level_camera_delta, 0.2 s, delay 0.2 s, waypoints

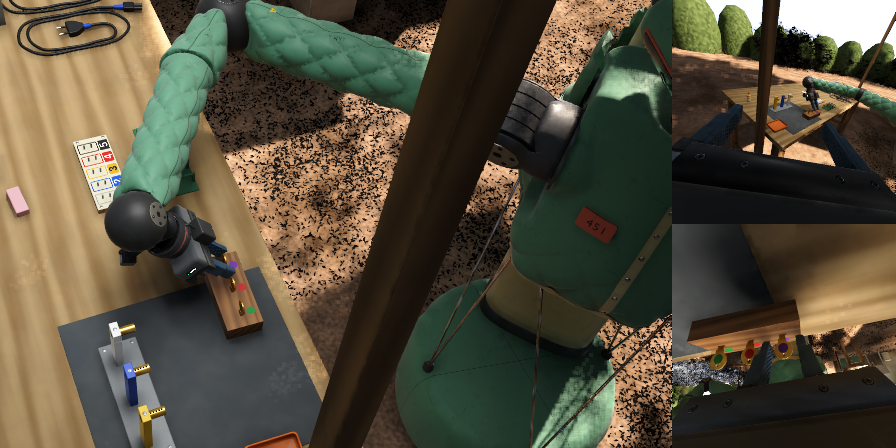R -10 1235 803, 61 76 23, -38 2 92, 33. L 485 978 325, -94 7 34, 35 6 94, 110. Camera 1288, 12 80 58, 99 -14 0

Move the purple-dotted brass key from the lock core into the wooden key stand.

R496481499500500499499 L500500500500500500500
